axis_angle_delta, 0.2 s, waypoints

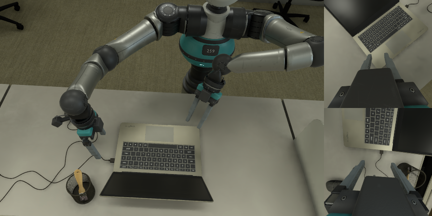R 475 -386 104, 0 15 -99, 100 0 0, 80. L 367 -64 105, 43 -30 -85, -57 -82 0, 38. Camera 880 -196 880, -59 1 -81, -3 100 4

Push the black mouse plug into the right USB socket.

right position: -1.3 -1.8 3.8; rotation: 0.26 0.96 0.07 0.2; gripper: 8.0
left position: -1.2 0.7 3.6; rotation: 0.46 0.69 0.55 0.1; gripper: 7.8
